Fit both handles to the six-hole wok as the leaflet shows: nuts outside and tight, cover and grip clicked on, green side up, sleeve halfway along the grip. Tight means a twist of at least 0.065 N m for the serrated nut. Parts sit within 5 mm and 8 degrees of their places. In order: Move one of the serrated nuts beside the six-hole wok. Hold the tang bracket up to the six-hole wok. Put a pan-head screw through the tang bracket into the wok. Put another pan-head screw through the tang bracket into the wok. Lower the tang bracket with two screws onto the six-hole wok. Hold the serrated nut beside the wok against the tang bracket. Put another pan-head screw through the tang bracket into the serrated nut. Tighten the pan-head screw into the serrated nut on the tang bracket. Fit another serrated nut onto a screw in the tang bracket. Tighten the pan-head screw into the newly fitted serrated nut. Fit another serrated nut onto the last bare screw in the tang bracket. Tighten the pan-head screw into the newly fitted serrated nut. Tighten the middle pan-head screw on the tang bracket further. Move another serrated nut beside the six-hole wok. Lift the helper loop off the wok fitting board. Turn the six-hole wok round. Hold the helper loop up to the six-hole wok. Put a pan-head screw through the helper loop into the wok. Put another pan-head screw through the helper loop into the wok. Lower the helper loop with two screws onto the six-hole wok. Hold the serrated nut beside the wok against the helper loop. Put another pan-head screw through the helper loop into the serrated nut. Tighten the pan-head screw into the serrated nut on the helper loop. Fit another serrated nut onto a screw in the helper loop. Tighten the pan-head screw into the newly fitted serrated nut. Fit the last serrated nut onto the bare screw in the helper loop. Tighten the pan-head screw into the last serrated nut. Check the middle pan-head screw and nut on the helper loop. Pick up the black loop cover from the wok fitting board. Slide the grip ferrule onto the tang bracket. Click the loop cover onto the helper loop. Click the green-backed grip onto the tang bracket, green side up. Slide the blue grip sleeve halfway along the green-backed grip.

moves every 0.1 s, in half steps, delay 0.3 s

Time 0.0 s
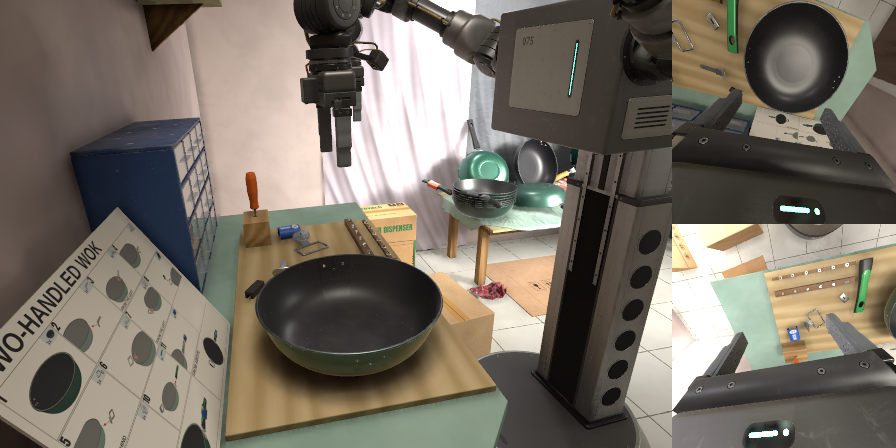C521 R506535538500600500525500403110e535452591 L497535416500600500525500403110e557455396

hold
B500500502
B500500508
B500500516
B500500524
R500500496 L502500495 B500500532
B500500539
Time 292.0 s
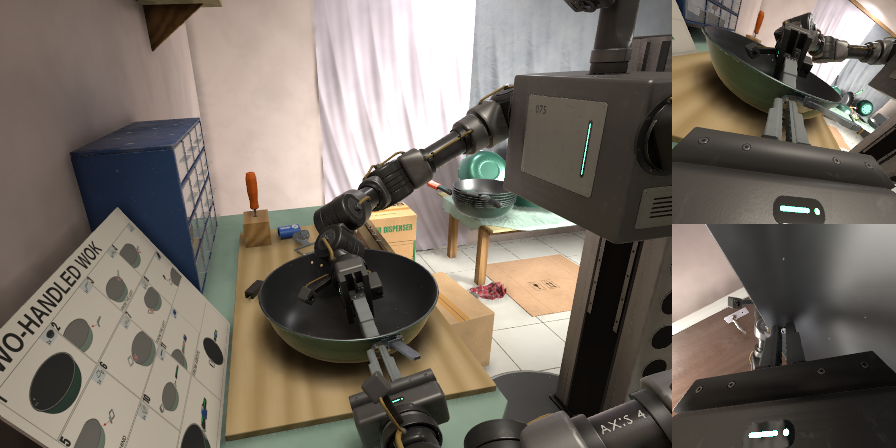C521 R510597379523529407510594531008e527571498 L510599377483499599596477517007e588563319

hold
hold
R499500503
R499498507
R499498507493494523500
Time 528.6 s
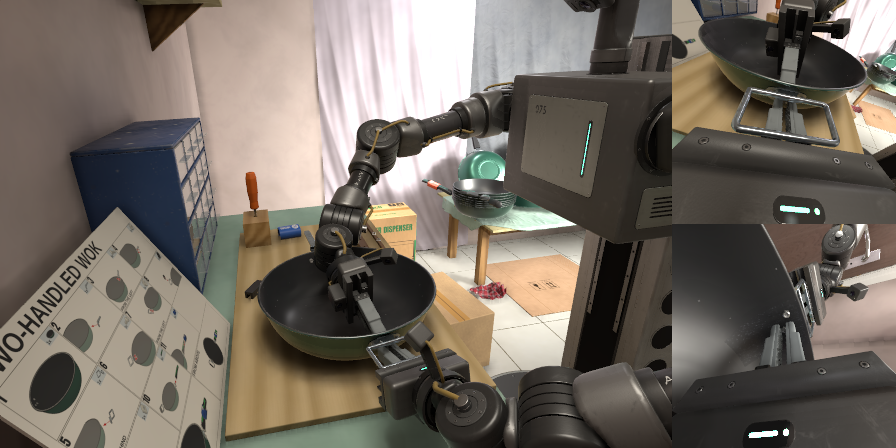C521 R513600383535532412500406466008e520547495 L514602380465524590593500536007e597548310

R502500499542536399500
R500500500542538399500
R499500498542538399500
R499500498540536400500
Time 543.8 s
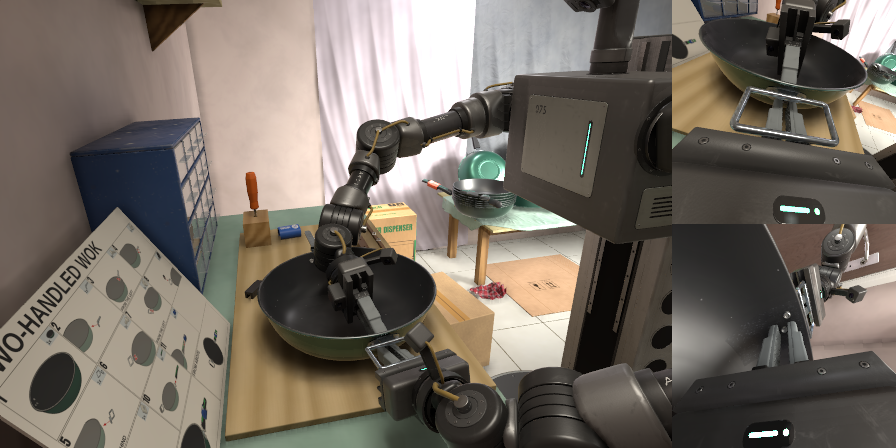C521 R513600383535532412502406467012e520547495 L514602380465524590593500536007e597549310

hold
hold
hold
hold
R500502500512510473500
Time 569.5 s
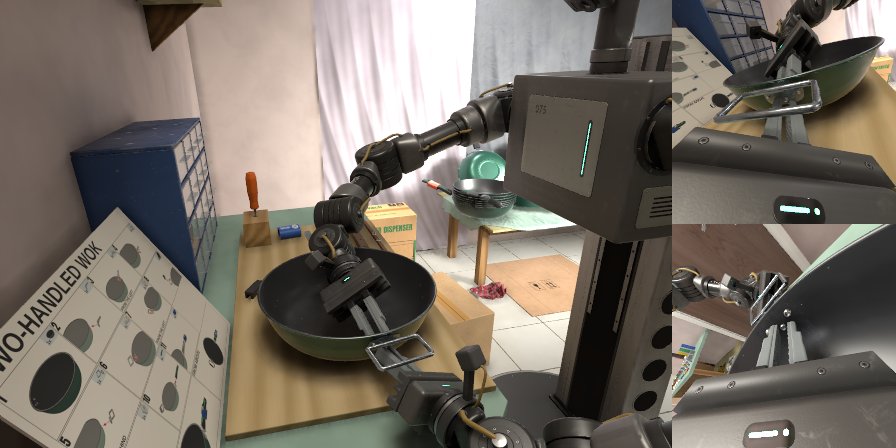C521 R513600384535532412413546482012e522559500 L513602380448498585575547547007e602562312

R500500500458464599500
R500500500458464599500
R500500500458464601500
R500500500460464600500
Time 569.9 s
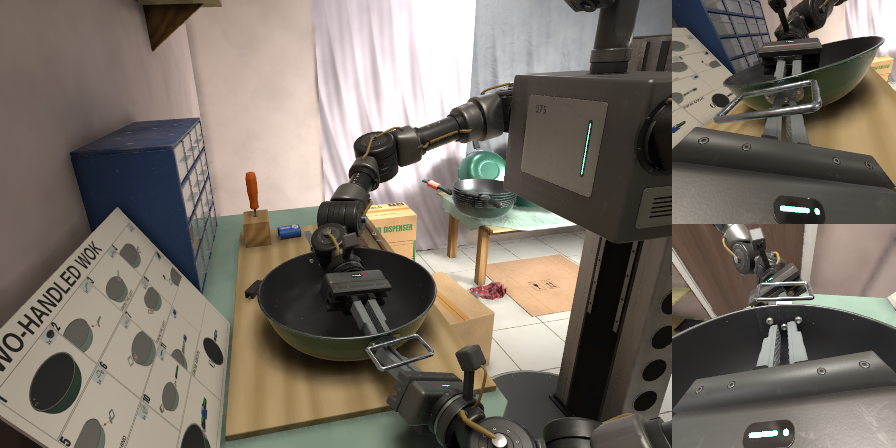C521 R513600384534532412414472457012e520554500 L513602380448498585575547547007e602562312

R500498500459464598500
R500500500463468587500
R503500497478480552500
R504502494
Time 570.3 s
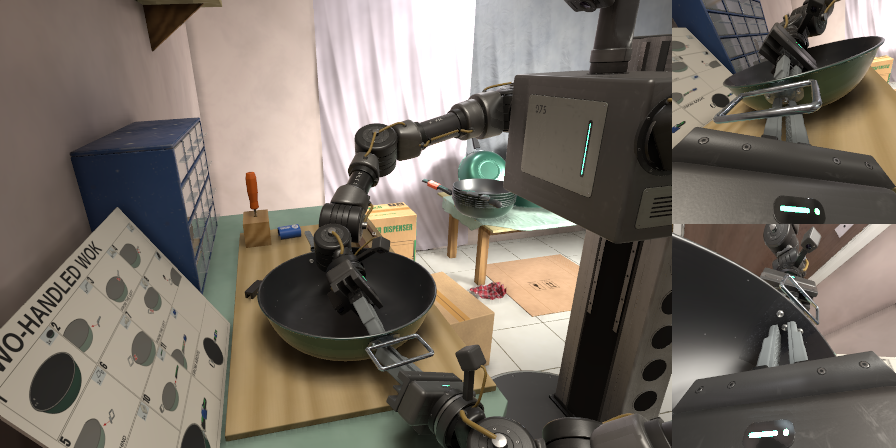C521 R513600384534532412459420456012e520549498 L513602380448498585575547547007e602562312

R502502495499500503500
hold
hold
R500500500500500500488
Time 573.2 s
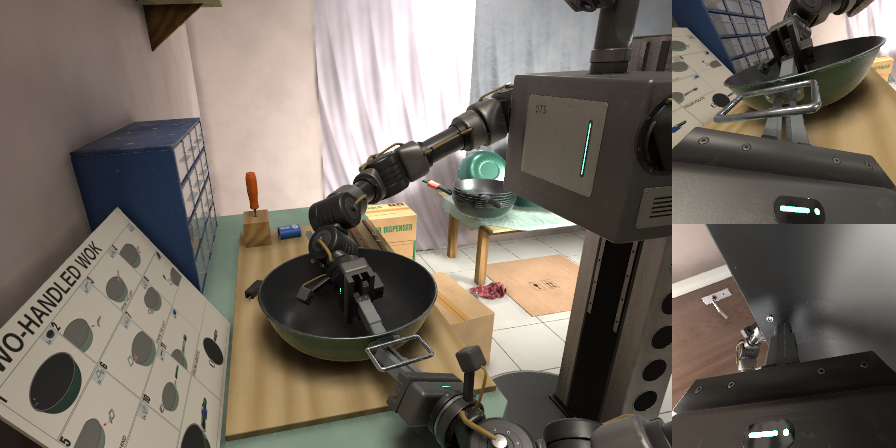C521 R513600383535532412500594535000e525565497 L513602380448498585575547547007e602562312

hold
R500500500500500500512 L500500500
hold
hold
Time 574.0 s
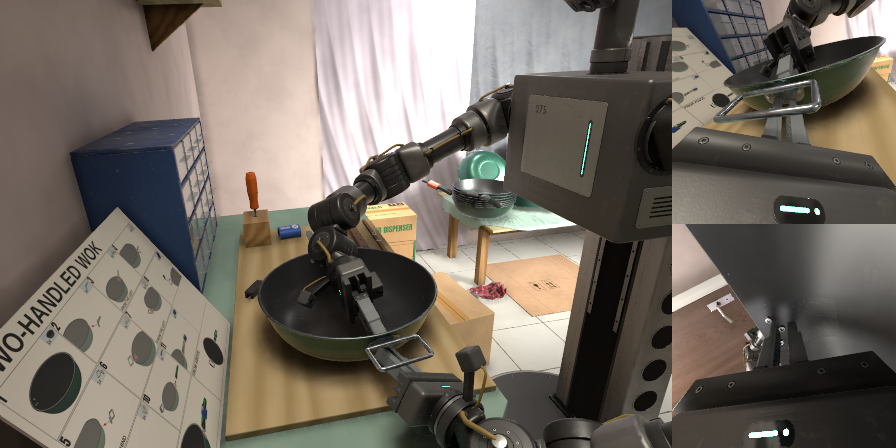C521 R513600383535532412505593536012e525565497 L513602380448498585575547547007e602562312

R498498505486488535500
R499498503469474572500
R500500500460466595500
R500500500458464601500
R500500500458464601500
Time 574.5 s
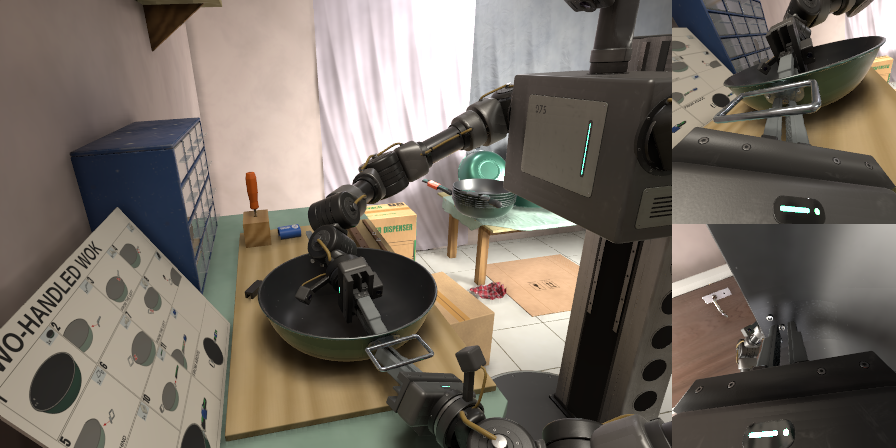C521 R513600384535532412488595530012e525565498 L513602380448498585575547547007e602562312

R498500501459464598500
R501500502459464598500
R501500502459464598500
R500500500458464601500
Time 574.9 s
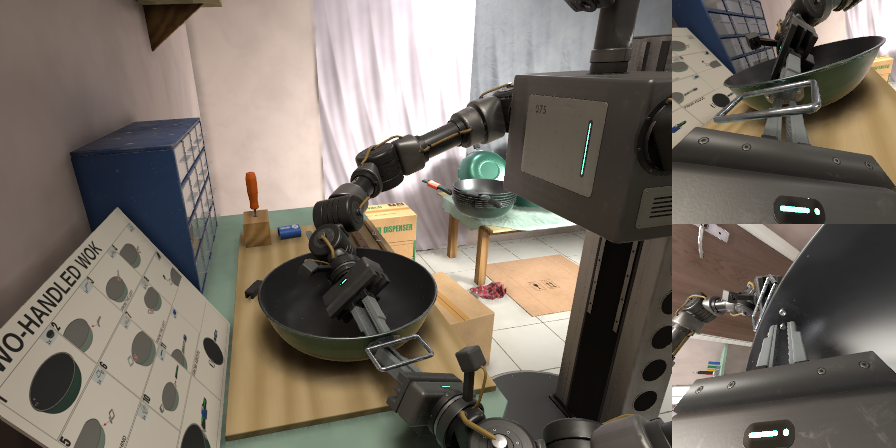C521 R513600384535532412425566494012e522560500 L513602380448498585575547547007e602562312

R498498501458464601500
R500500500458464599500
R500500500458464599500
R500500500459464598500
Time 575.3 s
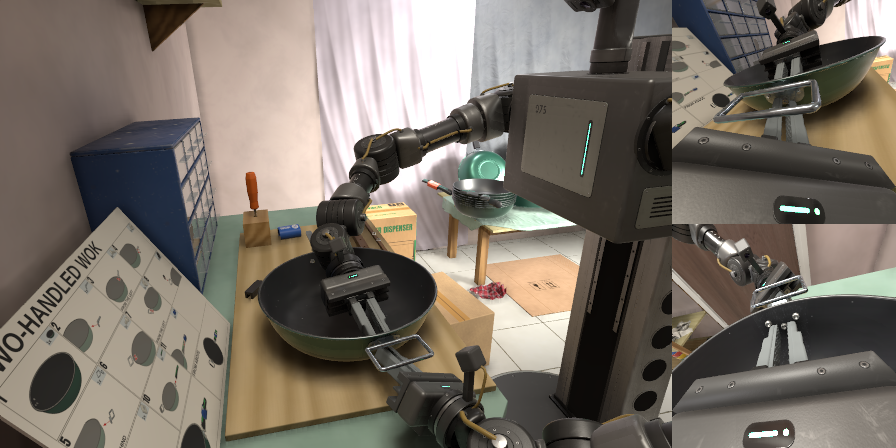C521 R513600384534532412406506466012e521555500 L513602380448498585575547547007e602562312

R500498500459464598500
R502500499459464598500
R502500499460466595500
R501500497474478563500
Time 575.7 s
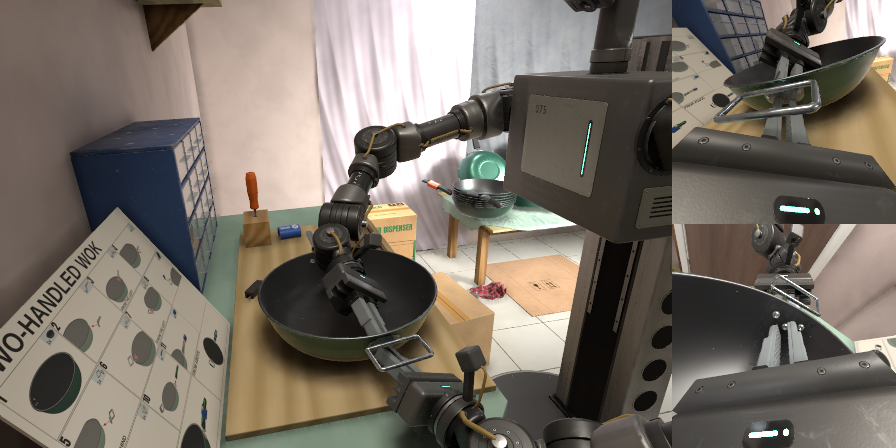C521 R513600384535532412446429454012e520550498 L513602380448498585575547547007e602562312

R502502495488490527500
R502502495498498505500
R501502497
hold
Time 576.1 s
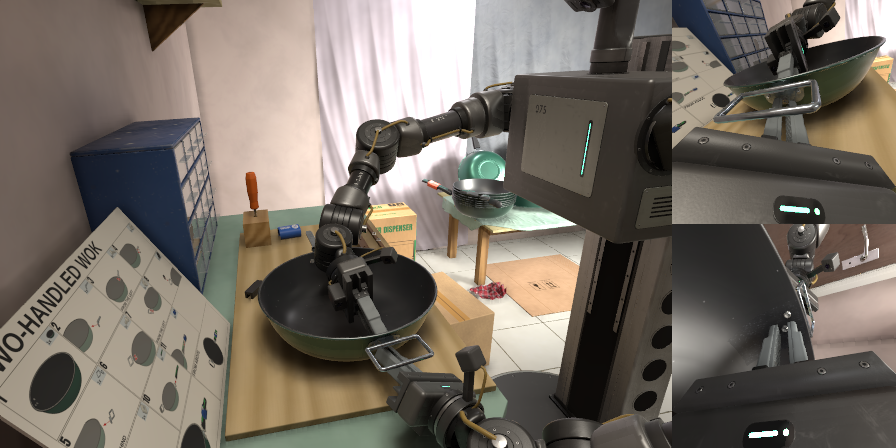C521 R513600383535531412501406467012e520547495 L513602380448498585575547547007e602562312

R500500500500500500488
hold
hold
hold
R500502500502502495500
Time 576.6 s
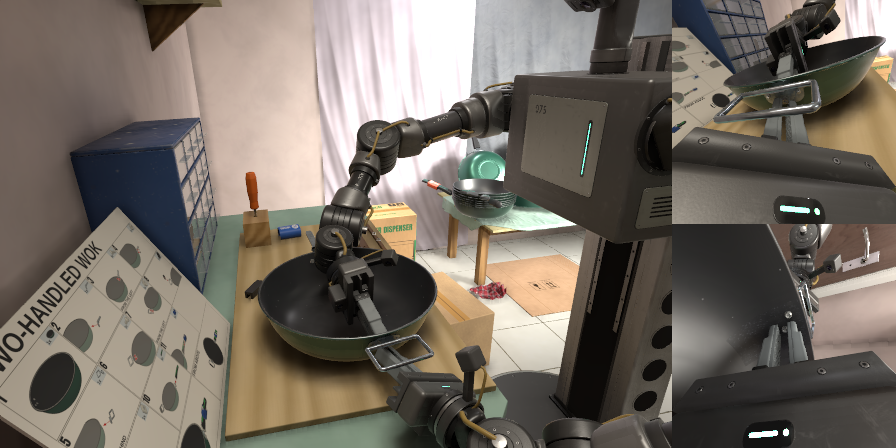C521 R513600383535532412502406467012e521547494 L513602380448498585575547547007e602562312

R500502500514514465500
R501502502531526428500
R499502503540534405500
R498502501542536399500
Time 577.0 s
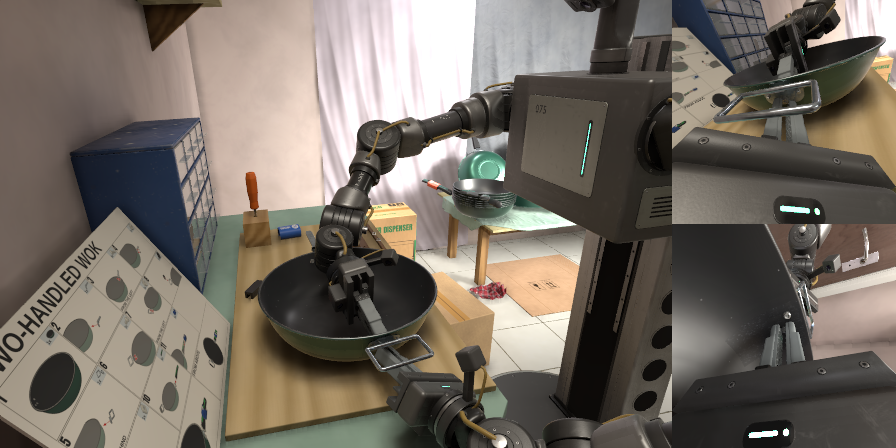C521 R513600383535531412501406467007e521547494 L513602380448498585575547547007e602562312

R498504501542538399500
R499504503543538398500
R499504503543536398500
R501504502543536398500
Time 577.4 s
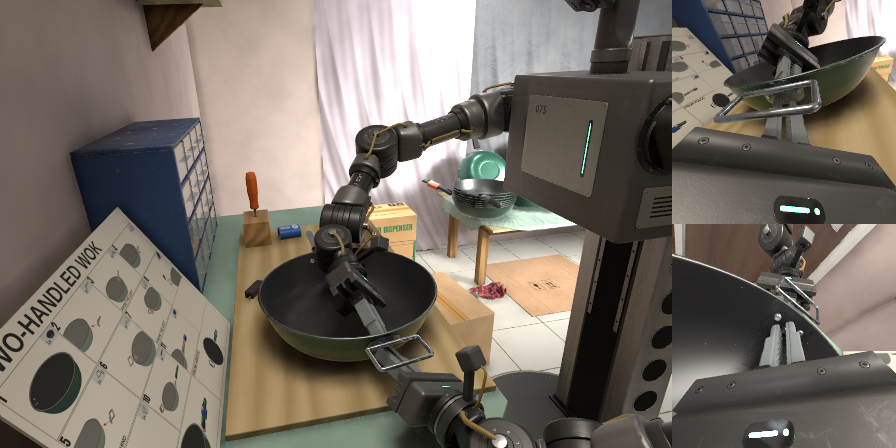C521 R513599382535531412444432454008e520550497 L513602380448498585575547547007e602562312

R501502502542536397500
R501500502542536399500
R501498502541536402500
R500498500541536402500
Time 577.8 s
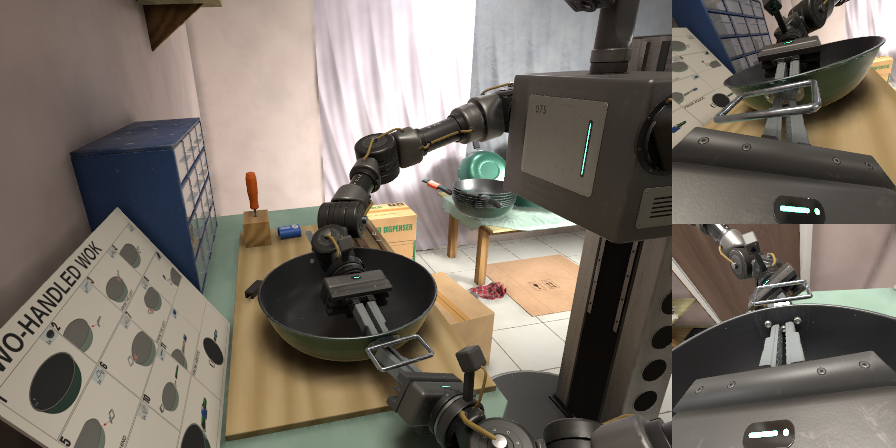C521 R513600383534532412407501464007e521555499 L513602380448498585575547547007e602562312

R500498500540536400500
R497498499540536400500
R497498499542538399500 L501500502
R497500499541536404500
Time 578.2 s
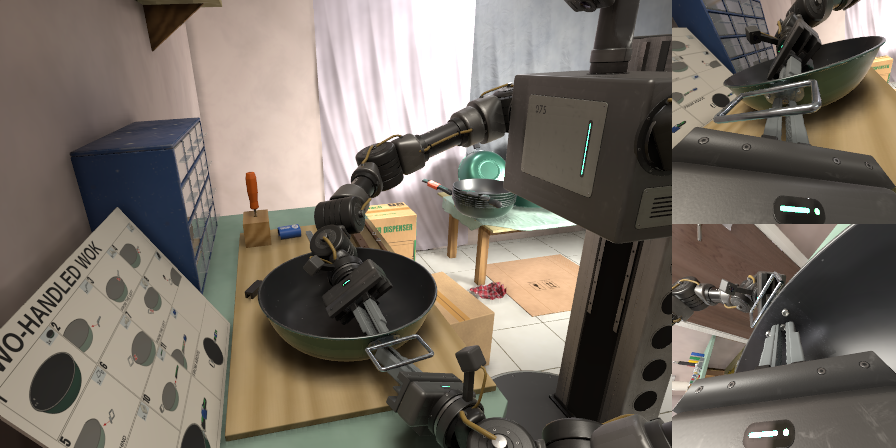C521 R513600383535533412427569497007e523560499 L513602380448498585575547547007e602562312

R501502497528524436500
R499500498512510473500
hold
hold
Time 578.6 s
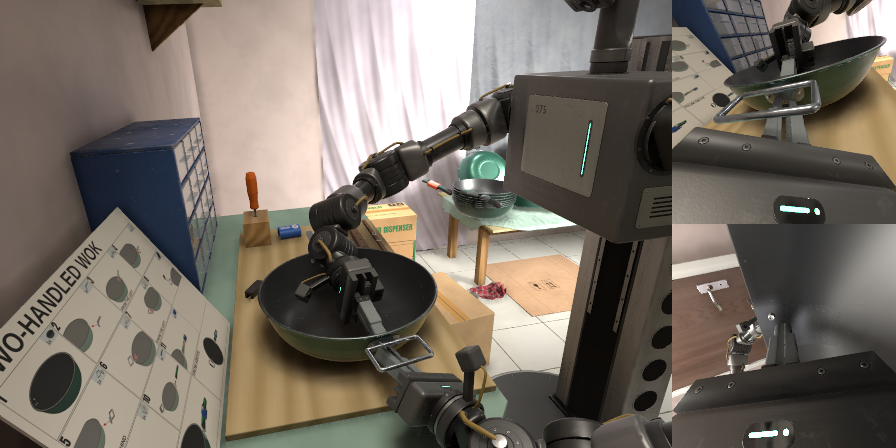C521 R513600383535532412492595531000e525565497 L513602380448498585575547547007e602562312

R500500500500500500500 L500500500
hold
hold
hold
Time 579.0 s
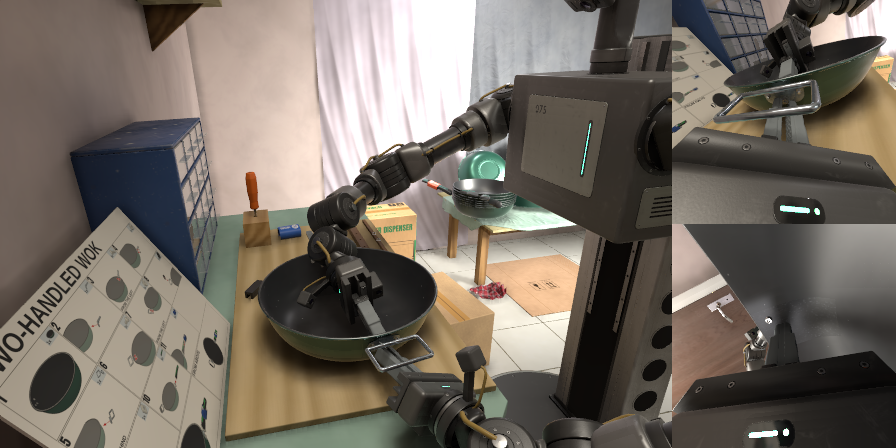C521 R513600383536532412506593536000e525565496 L513602380448498585575547547007e602562312

hold
R500500500500500500512
hold
hold
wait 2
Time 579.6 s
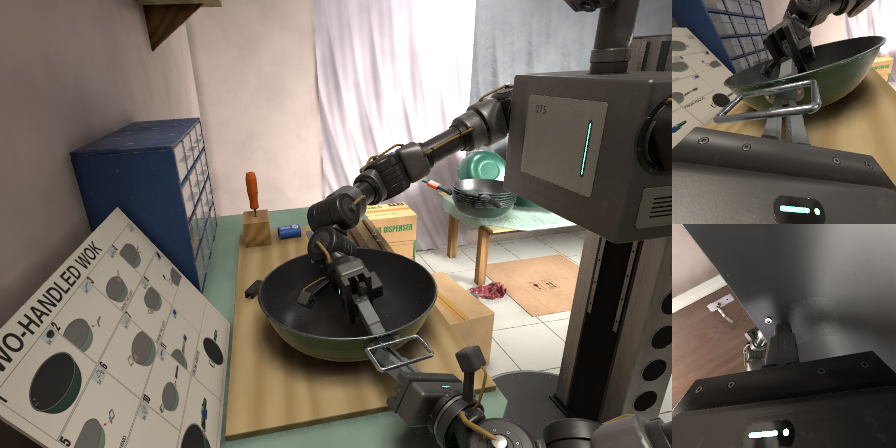C521 R513600383536532412506593536000e525565496 L513602380448498585575547547007e602562312

R499498503
R500498504499500503500
R497498503489490529500
R499500503473476565500
R498498501461466591500
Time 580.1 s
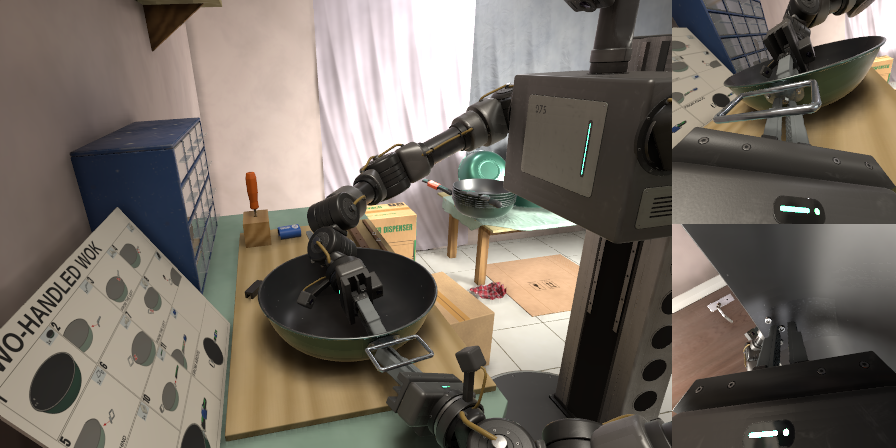C521 R513600383536532412506593536012e525565496 L513602380448498585575547547007e602562312

R501500502458464599500
R500500500458464601500
R500500500460464600500
R500500500460464600500
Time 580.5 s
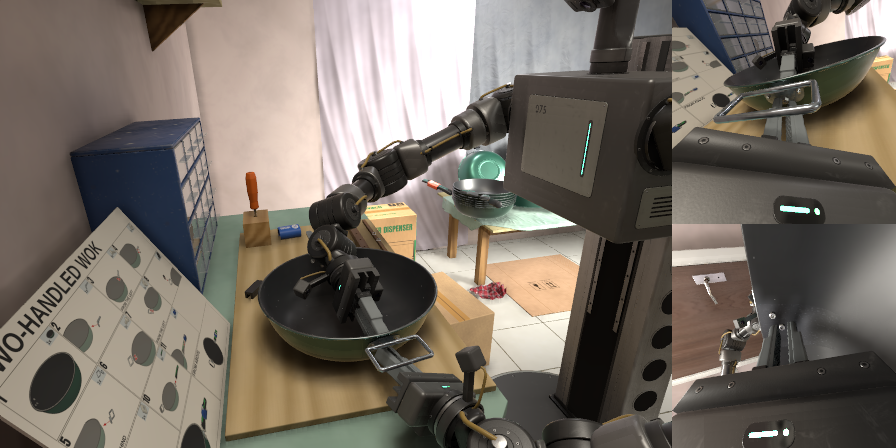C521 R513600384536532412466592520012e524563498 L513602380448498585575547547007e602562312

R500500500458464599500
R500500500458464599500
R498498501458464599500
R500500500459464598500
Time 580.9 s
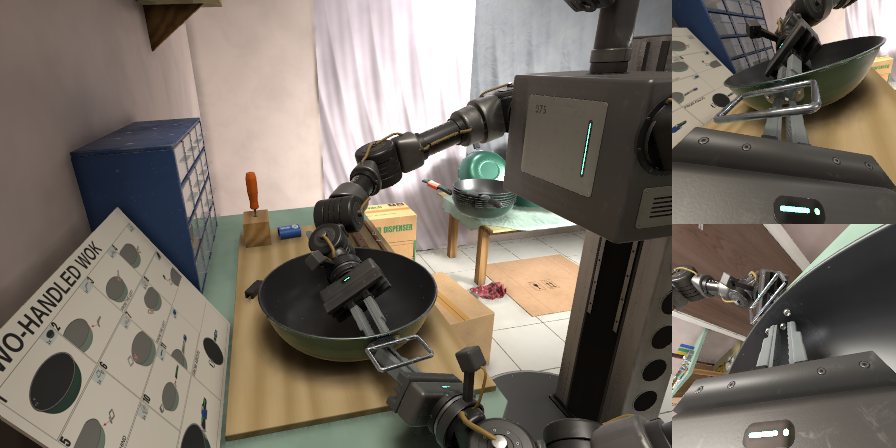C521 R513600383535533412417554487012e522558499 L513602380448498585575547547007e602562312

R502500499458464601500
R502500499459464598500
R501500502458464601500
R498500501458464601500
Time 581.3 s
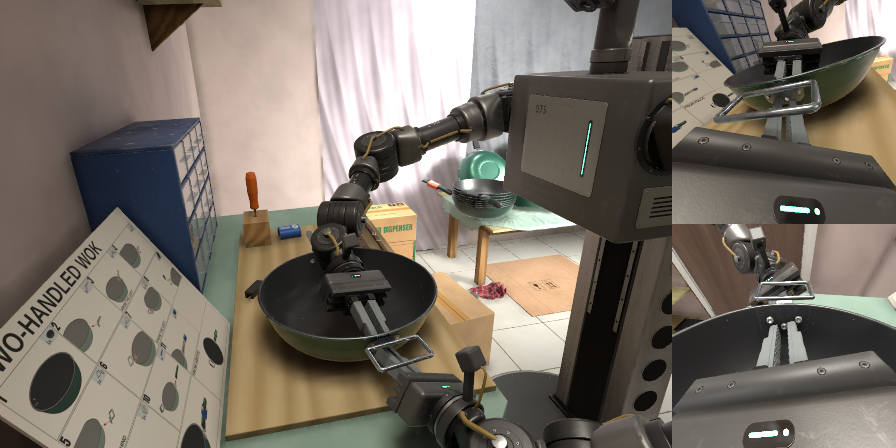C521 R513600384534532412414472456012e520553499 L513602380448498585575547547007e602562312

R500500500458464599500
R501500497471474571500
R504500494487488535500
R502500495497498508500
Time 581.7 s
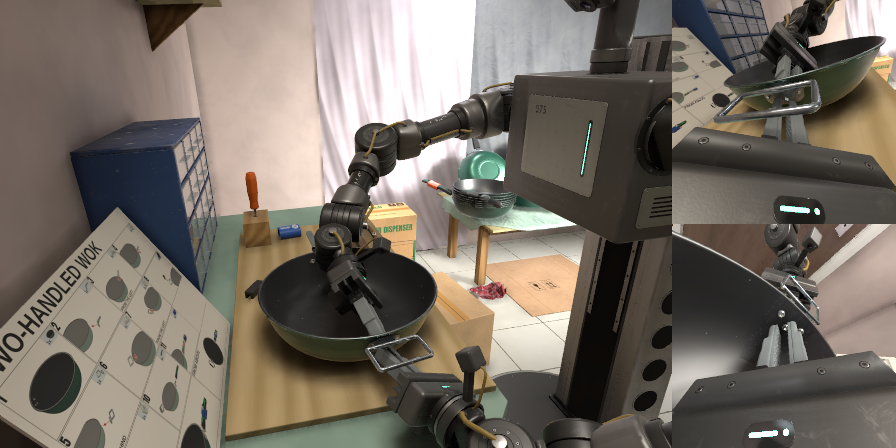C521 R513600384534532411469415457012e520548497 L513602380448498585575547547007e602562312

hold
hold
R500500500499500498488
hold
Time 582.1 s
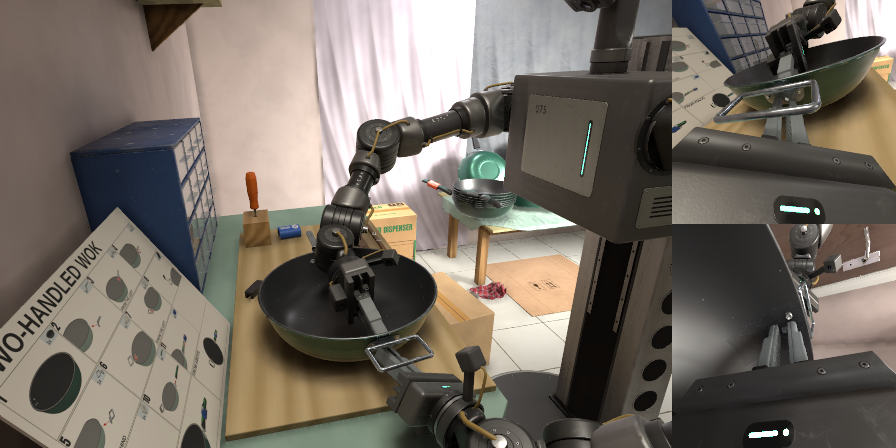C521 R513600383534532411503406467012e520547495 L513602380448498585575547547007e602562312

R500502500502500499500
hold
hold
R500502500512510473500
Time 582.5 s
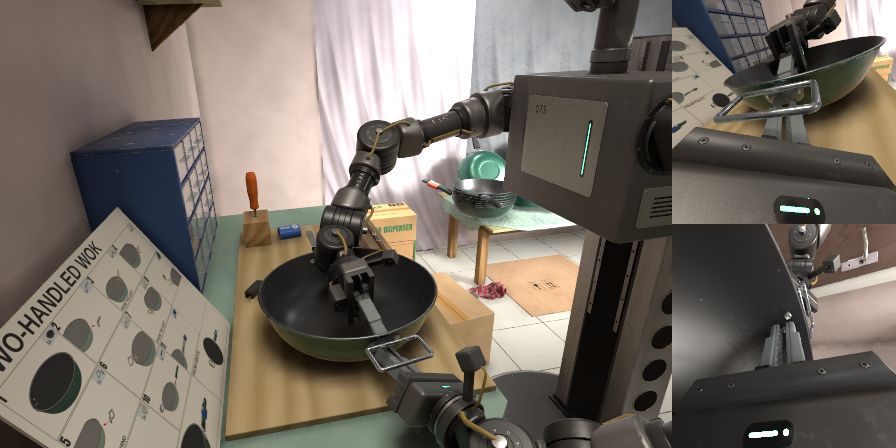C521 R513600382534531411502405468007e521547494 L513602380448498585575547547007e602562312

R500502500527524435500
R500502500539534407500
R498502501542536401500
R498504501543536398500
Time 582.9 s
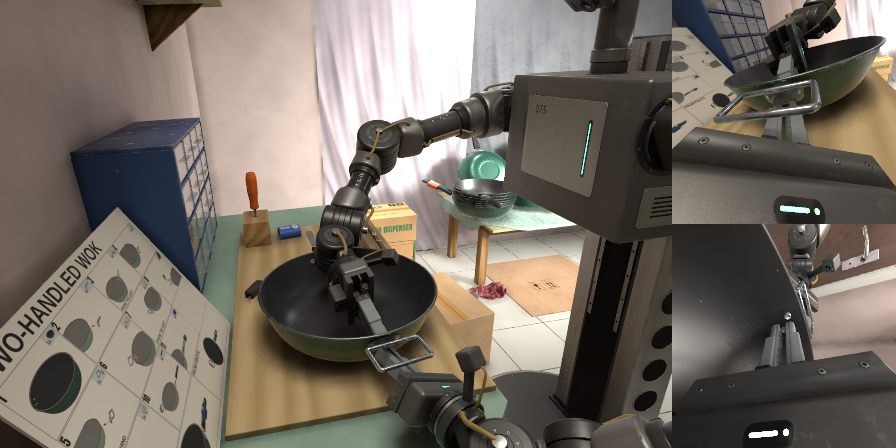C521 R513600382534531411500406467007e521547495 L513602380448498585575547547007e602562312

R499504503543538398500
R499504503543538398500
R501504502543538398500
R501504502543536398500
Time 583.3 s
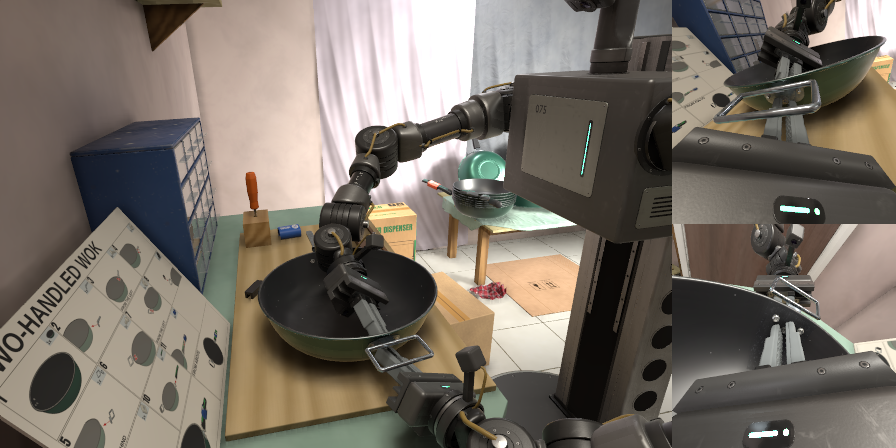C521 R513599382535532412433443453007e520551497 L513602380448498585575547547007e602562312

R503502501542536399500
R503502501541536397500
R503500501540536400500
R500498500542536399500
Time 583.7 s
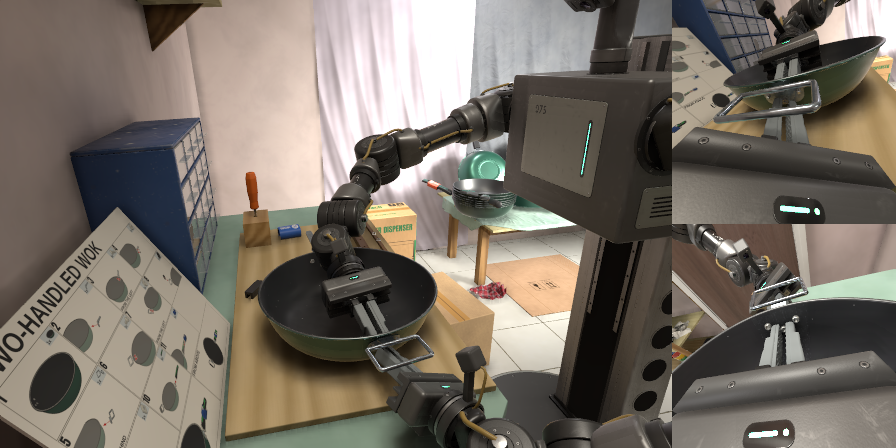C521 R513600382534533412406515469007e521556499 L513602380448498585575547547007e602562312

R499498498542536399500
R497498499542536399500
R497498499541536402500 L501500502
R497500499532530426500
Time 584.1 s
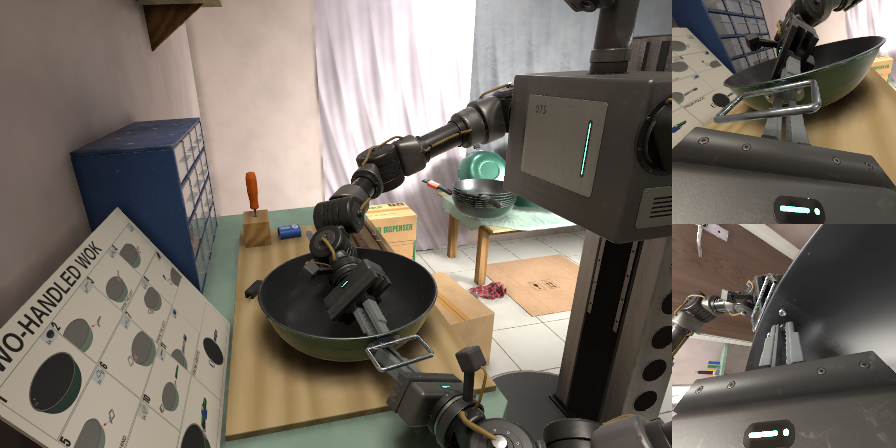C521 R514600383535532412438578504007e523561498 L513602380448498585575547547007e602562312

hold
hold
R502500499500500500500
hold
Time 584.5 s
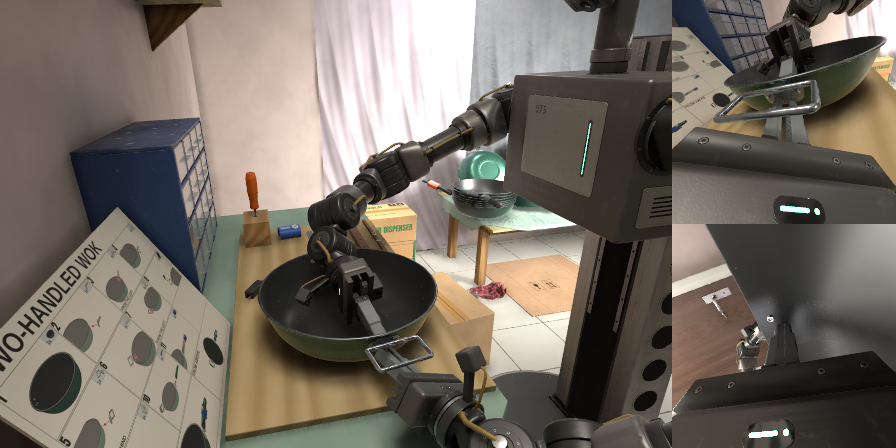C521 R513600383536532412501594534000e525565496 L513602380448498585575547547007e602562312

hold
R500500500500500500512 L500500500
hold
hold
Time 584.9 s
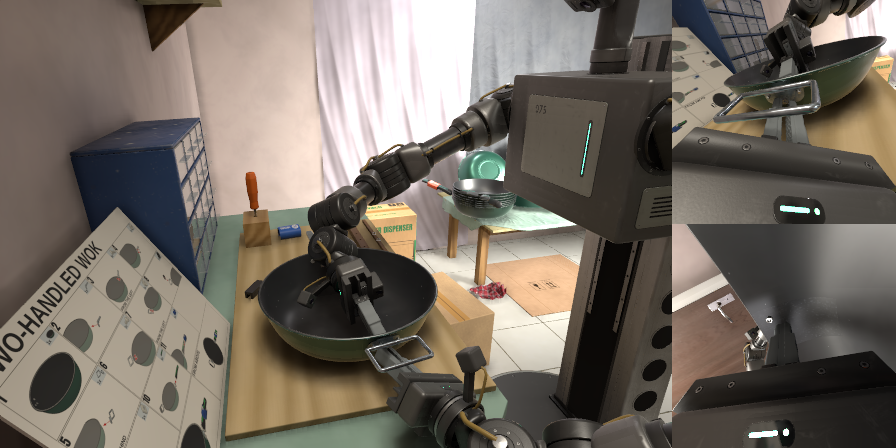C521 R513600383535532412505593536000e525566496 L513602380448498585575547547007e602562312

hold
R500498500
R499498503
R498498505497498508500
R498498505483486539500
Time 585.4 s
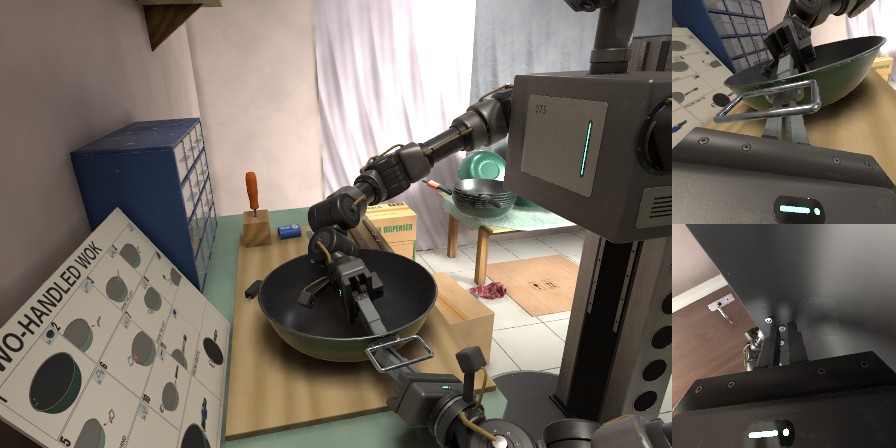C521 R513600383535532412506593536012e525566496 L513602380448498585575547547007e602562312

R499500503468472574500
R500500500460466595500
R500500500460464600500
R498500501460464600500
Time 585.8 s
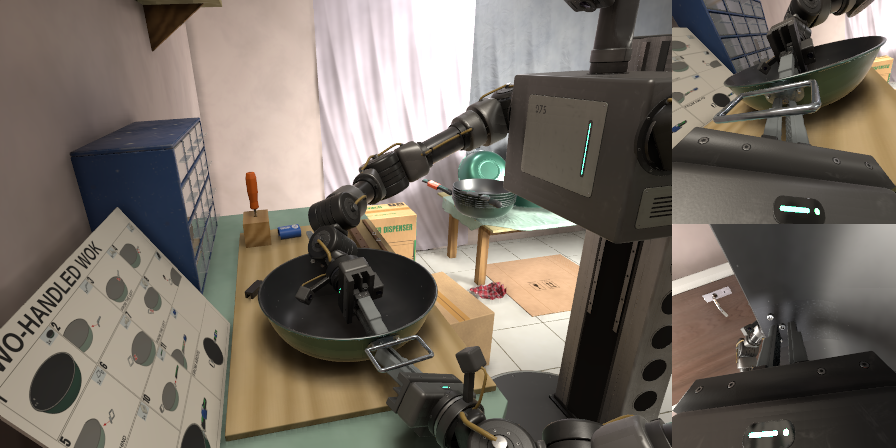C521 R513599383535531412487595528012e525565497 L513602380448498585575547547007e602562312

R500498500459464598500
R500500500459464598500
R500500500458464599500
R501500502458464599500
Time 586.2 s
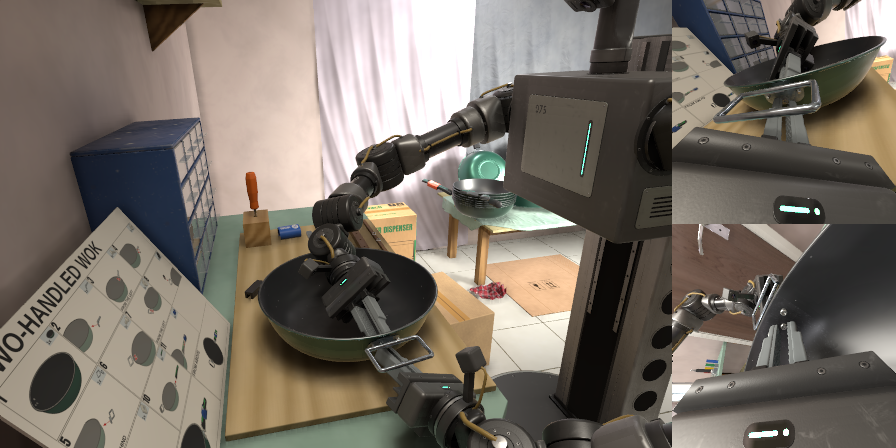C521 R513600383535533412424565493012e522560499 L513602380448498585575547547007e602562312

R501500502458464599500
R500500500458464601500
R500500500458464601500
R500498500458464599500
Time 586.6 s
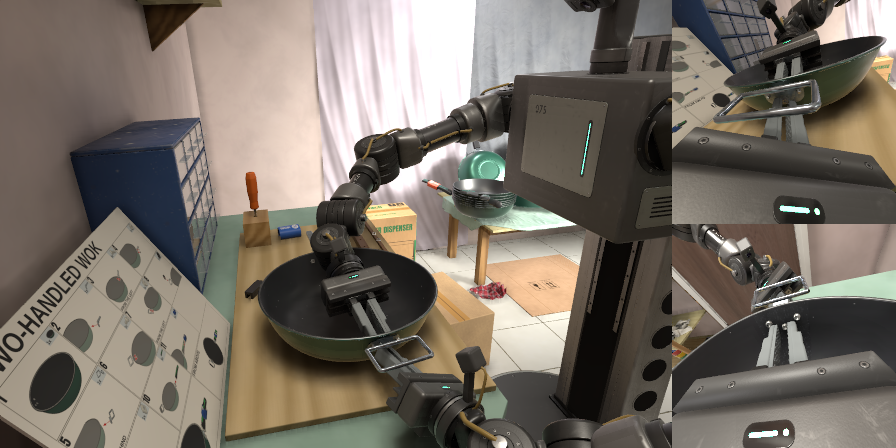C521 R513600383535532412408495462012e521555499 L513602380448498585575547547007e602562312

R500500500459464598500
R500500500460464600500
R500500500462466595500
R503502497475478560500
